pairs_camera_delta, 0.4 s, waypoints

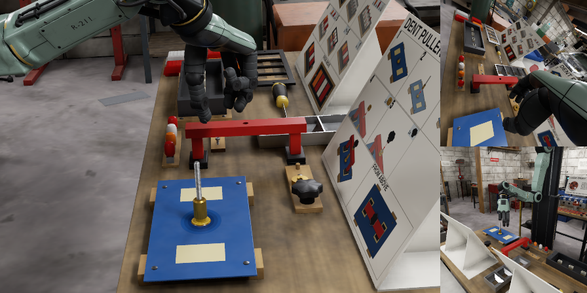R -1 -65 1088, 5 92 39, 68 -32 67, 48, tips 19 22 148, 31 89 150, 8 90 150, -13 48 80. Camera 534, -5 -92 -39

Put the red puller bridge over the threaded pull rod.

position x=+38 y=-35 z=+117 rotation rx=-1.1 ry=-24.7 rz=-10.8 grip=+1 thumb thumb_x=+0 thumb_y=+0 thumb_z=+0 index index_x=+0 index_y=+0 index_z=+0 middle middle_x=+0 middle_y=+0 middle_z=+0 ring ring_x=+0 ring_y=+0 ring_z=+0
